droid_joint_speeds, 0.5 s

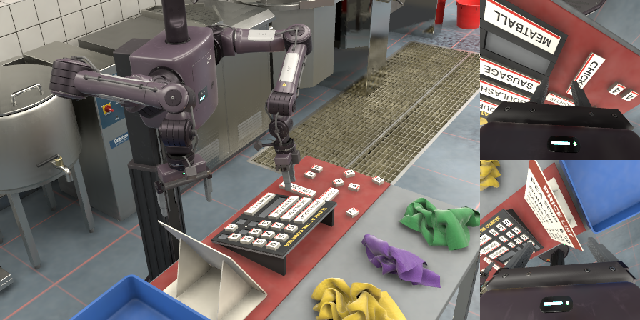R joints 31 127 -29 116 -82 31 -37, 289 -501 318, 0 0 -100, -68 -73 0, 110. L joints 94 12 -113 103 -64 -10 2, 418 -13 82, 15 -6 -99, -4 100 -7, 46. Torso joints 781. Base. Camera 852 -1497 1145, -32 78 -53, 94 35 -6

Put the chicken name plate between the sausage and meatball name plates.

[0.00, 0.00, 0.00, -0.01, 0.00, 0.00, -0.01, 0.00, 0.00, 0.19, -0.22, 0.02, 0.19, 0.00, -0.78, 0.58, 0.000, 0.000, 0.000, 0.000]
